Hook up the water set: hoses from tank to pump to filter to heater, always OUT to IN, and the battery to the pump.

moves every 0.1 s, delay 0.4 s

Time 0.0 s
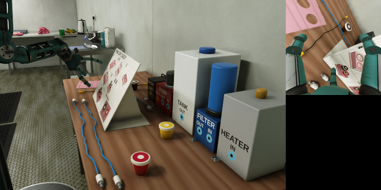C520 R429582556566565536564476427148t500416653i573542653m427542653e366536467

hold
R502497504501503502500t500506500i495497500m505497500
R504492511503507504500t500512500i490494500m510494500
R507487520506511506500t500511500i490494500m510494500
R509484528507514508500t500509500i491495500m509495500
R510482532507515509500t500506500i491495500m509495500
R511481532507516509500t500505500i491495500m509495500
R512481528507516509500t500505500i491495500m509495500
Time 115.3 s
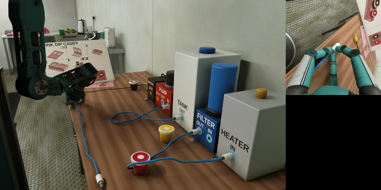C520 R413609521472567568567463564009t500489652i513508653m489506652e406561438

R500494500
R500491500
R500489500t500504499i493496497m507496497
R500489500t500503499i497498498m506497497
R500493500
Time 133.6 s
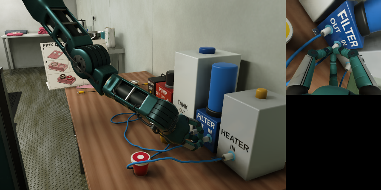C520 R547600413576553537561461431004t500489653i506503650m488507653e465534413

R503499503
R496501500
R495502499
R496501499
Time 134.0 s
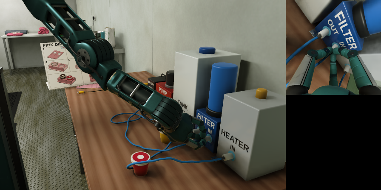C520 R548599414576554537561462431004t500490652i506503650m488507653e467531412

R497501500
R498501500
R498501500
hold
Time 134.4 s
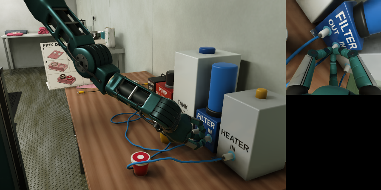C520 R548599413576553537561460431003t500490652i506503650m488507653e464535413

Rt500502498i501501500m506497496
R499501500t500496500i506504502m500500498
Rt500492500i510506502m496502499
Rt500491501m495503500
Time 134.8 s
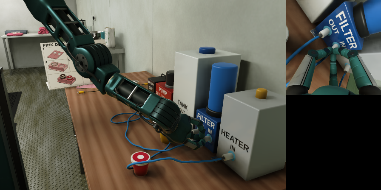C520 R548599413577552537561460431003t500490652i506503650m488507653e464534413

Ri506503501m495503500
hold
Rm499500500
Rt500500499
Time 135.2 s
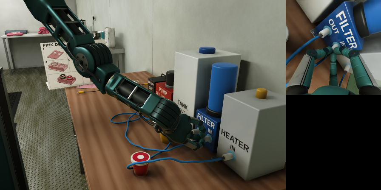C520 R547600413576553537561461431013t500485652i512507651m487507652e464534413

R499500500
R498499499t500501500
R496497498
R494493498
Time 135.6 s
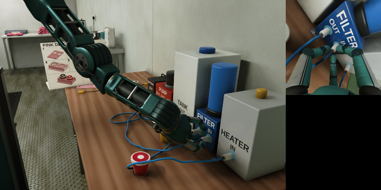C520 R547600413576553537561461431021t500481653i516509652m483510652e464534413

R493487498
R492482498500501500500
R489480501501506502500
R485480504502511503500
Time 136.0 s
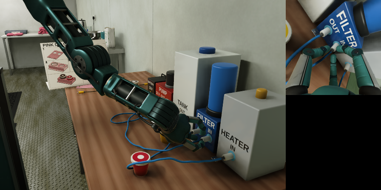C520 R546598412576553537561460431021t500481653i516509652m484509652e461537414

R482481511503515503500
R480483521503517503500
R480485530503518504500
R481488534503519504500
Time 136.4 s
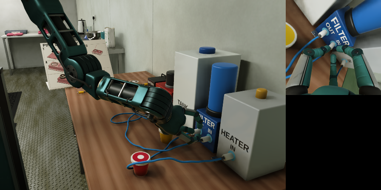C520 R541590412578555531556463426021t500482653i516509652m484509652e452546419

R483490534503518503500
R485492531503517503500
R487493525503515503500
R490494518503512502500
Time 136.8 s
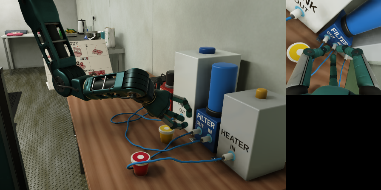C520 R533584423580559512536469412021t500482653i516509652m484509652e437557433

R494496511502508501500
R498498505
hold
hold
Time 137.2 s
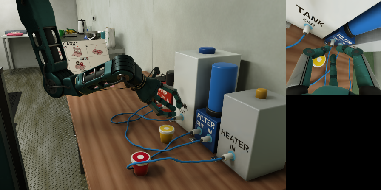C520 R527581434578562496517474405021t500482653i516509652m484509652e426560442

hold
hold
B497500503
B488500513
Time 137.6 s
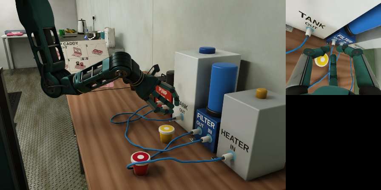C520 R526580435578562494514474404021t500482653i516509652m484509652e425561443

B475499528
R497498500 B461499542
B451498552
B443497561
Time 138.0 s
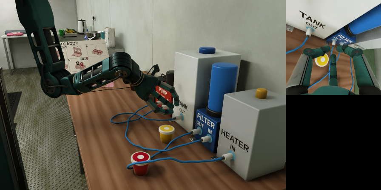C520 R525581436578563496515474405021t500482653i516509652m484509652e423560442

R498499500 B439496567
B437496568
B438496565
B443497560
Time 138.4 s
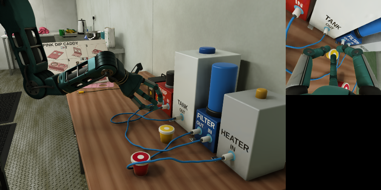C520 R506580448578562507529474408021t500482653i516509652m484509652e405560439

B451497552
B461498543
R503502501 B472499529
B486499514
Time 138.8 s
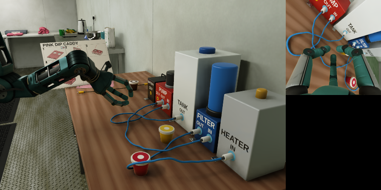C520 R478580458575562522547474415021t500482653i516509652m484509652e381561429

R503502500 B500499505
B513499506
B525500514
B536500523
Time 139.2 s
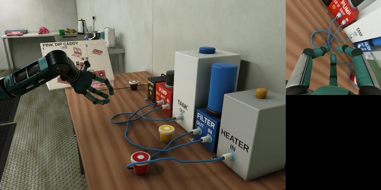C520 R464580460573562530555474420021t500482653i516509652m484509652e370561423

R501501503 B546501529
R501501503 B554501533
B560502536
B564502537
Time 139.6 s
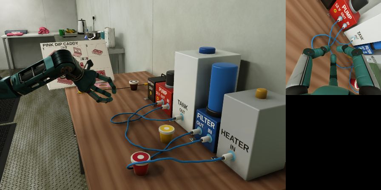C520 R469580470571562532557475422021t500482653i516509652m484509652e376561430

B565502537
B564502536
B561502535
B556502532
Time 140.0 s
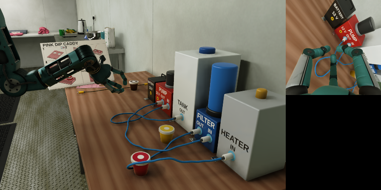C520 R479580502568562539565474428021t500482653i516509652m484509652e390561453

B548502527
B538501521
B527501514
R499498497 B515501508
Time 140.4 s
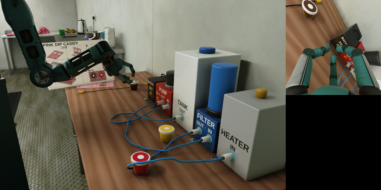C520 R486581536564563545572474435021t500482653i516509652m484509652e402561478

hold
hold
hold
hold
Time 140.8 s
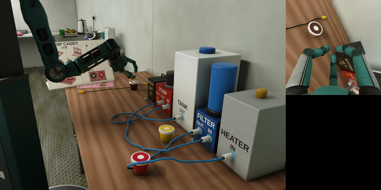C520 R487581553561563548575474439021t500482653i516509652m484509652e407560490

hold
hold
hold
hold
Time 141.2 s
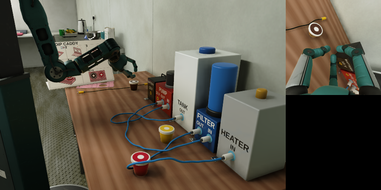C520 R487580552561562549575474439021t500482653i516509652m484509652e407560490

hold
R500499500
Re502506501
Re504511502
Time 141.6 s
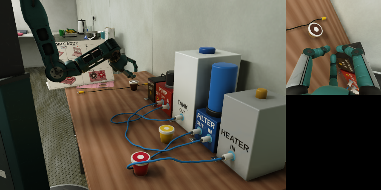C520 R487580552561562548575474439021t500482653i516509652m484509652e407560490

Re505514502
Re507515503
Re508517503
Re508517503
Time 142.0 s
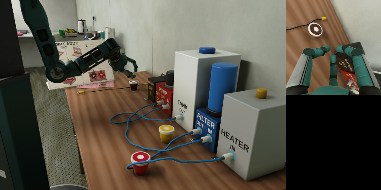C520 R487580552561562548575474439021t500482653i516509652m484509652e408563490

Re508516503
Re508514503
R500500500e506512503
R500501500e504508502
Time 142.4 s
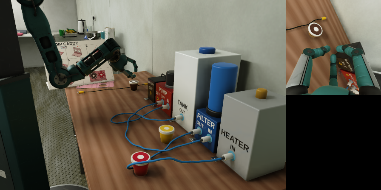C520 R487580552561562548575474439021t500482653i516509652m484509652e411570491

Re502504501
hold
hold
R499503511499505499500
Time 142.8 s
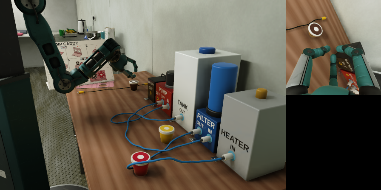C520 R487580552561562548575474439021t500482653i516509652m484509652e413575492

R498505523498510498500
R497506536497513497500
R497506544497514497500
R497506548498514497500
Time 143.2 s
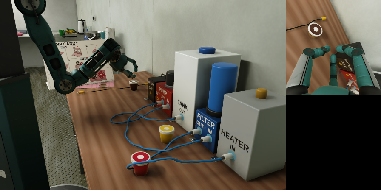C520 R487581553563562546573474437020t500482653i516509652m484509652e413575493

R496508548498514497500
R497511548498513497500
R498514547498513498500
R499519545498513498500
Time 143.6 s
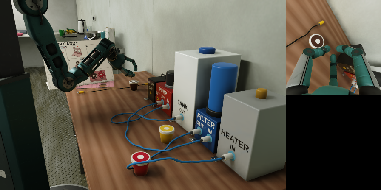C520 R487583570573561530557468425021t500482653i516509652m484509652e412574501

R501523542498514498500
R504527535498514499500
R506528527498513499500
R508524516498511499500
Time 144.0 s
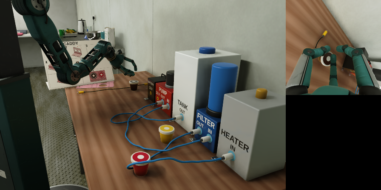C520 R486589590580559512540463416021t500482653i516509652m484509652e414570515

R509518508499509499500
R506510502500505500500
hold
hold
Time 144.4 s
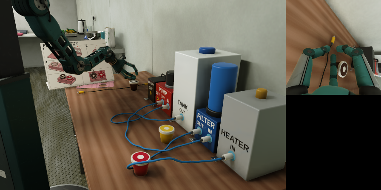C520 R488600602582558494522459411021t500482653i516509652m484509652e416561530

hold
R510502498500496500500t500498500i502501500m499501500
R521505495499493500500
R526509492499492500500
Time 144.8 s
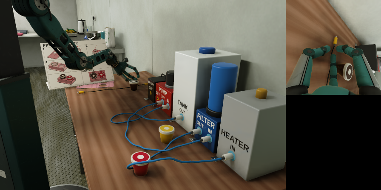C520 R490603602581557490518459410021t500482653i516509652m484509652e417559533

R524511491500492500500
R516511493
R508510495500498500500
R503507498
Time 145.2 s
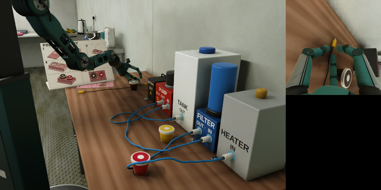C520 R497605600582557496525458413024t500480653i517510652m483510652e421559530

R501505498
R501504498
hold
hold
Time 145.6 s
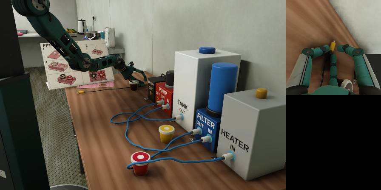C520 R501608598582557500529459414023t500481652i518510652m483510652e423560528

Rt500501501i498499501m501499501
R500504499t500504501i496498501m503498501
Ri496498500m504498500
R500504499t500504500i495497499m504498500
Rt500505500i495497499m504498500
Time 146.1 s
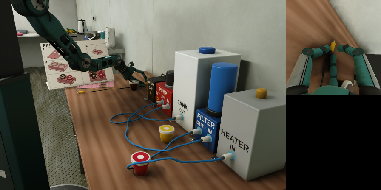C520 R502609598582557501529459414022t500481652i518510652m483510652e423560528

Rt500499500m499500500
Rt500501500i499499500m501499500
Rt500503498i496498497m505497497
hold
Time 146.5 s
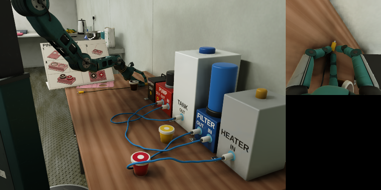C520 R502609598582557501529459414012t500487652i513508652m488507652e423560528

Ri496498498
Rt500501500i499500500m503499499
hold
R499502500
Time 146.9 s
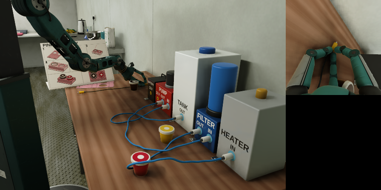C520 R502609598582557500529459414006t500489652i509505651m490506651e423560528

Rt500502499
Rm504498498
R499499501t500503499i499499500
R498495503
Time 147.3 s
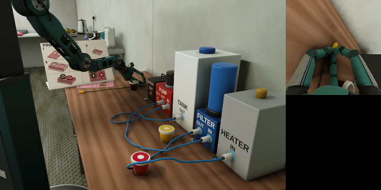C520 R502609598582557500529459414004t500489652i507504650m490506652e423560528

R498490506t500502499i499500500
R498485508t500502499m503498499
R497484507i501500500
R498485506
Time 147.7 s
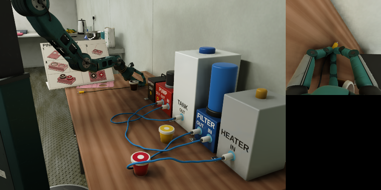C520 R501609598582557500529459414004t500489652i507504650m490506651e423560529

R499491504
hold
hold
hold
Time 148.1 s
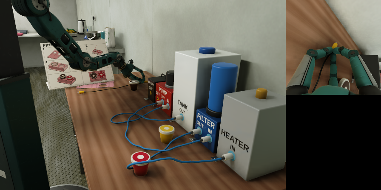C520 R500604601582557500529459414004t500489652i507504650m490506652e423558530

R500498499
R500494499e500495499
R500488500e500488500
R500481501e500482500
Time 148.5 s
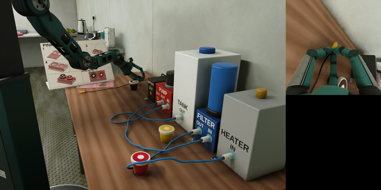C520 R500602602582557500529459414004t500489652i507504650m490506652e423558531

R500476500e500480500
R500473500e500479500
R500477500e500480500
R500481500e500481500
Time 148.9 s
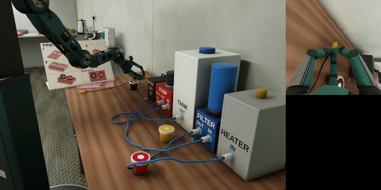C520 R500597602582557500529459414004t500489652i507504650m490506652e423554530

R500481500e500481500
R500481500e500480500
R500481500e500480500
R500482500e500480500
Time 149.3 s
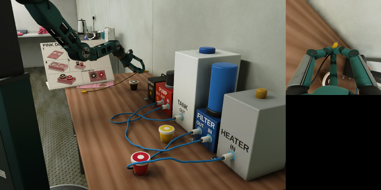C520 R500587602582557500529459414004t500489652i507504650m490506652e423545530

R500481500e500480500
R500480500e500480499
R500479500e500480499
R499480499e500480499
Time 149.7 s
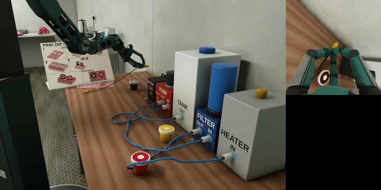C520 R500578602582557500529459414004t500489652i507504650m490506652e423537530

R499480499e500479499
R500480500e500478500
R500482501e500478500
R500487500e500482500
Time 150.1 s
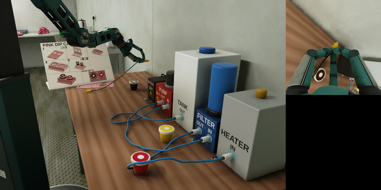C520 R500570602582557500529459414004t500489652i507504650m490506652e423528530

R500494500
hold
hold
hold
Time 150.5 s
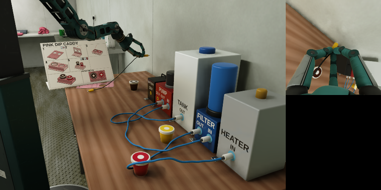C520 R500562602582557500529459414004t500489652i507504650m490506652e423519530

hold
R504488488500497497500
R508476474500493494500
R508472463501490493500
R507471458501490493500
